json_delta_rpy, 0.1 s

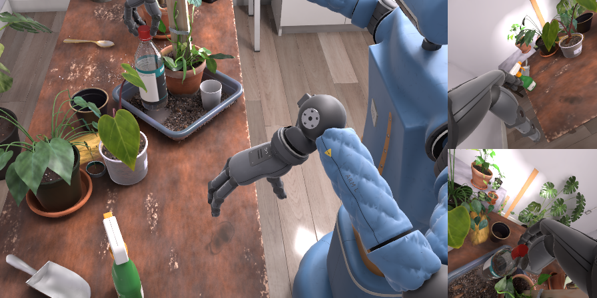R 720 -282 295, 0 0 -100, 97 -26 0, 25, tips 15 27 123, 25 68 124, 6 69 125, -14 63 121. L 501 274 295, 0 0 -100, -100 0 0, 96, tips 17 13 122, 29 -106 123, 6 -107 125, -18 -107 121. Camera 571 849 997, -3 -70 -71, -100 5 -1

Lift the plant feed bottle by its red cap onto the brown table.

{"right": {"position": {"x": -0.2, "y": 0.1, "z": 9.5}, "grip": 0.11, "middle": {"middle_x": 0.0, "middle_y": -1.2, "middle_z": -0.1}}}
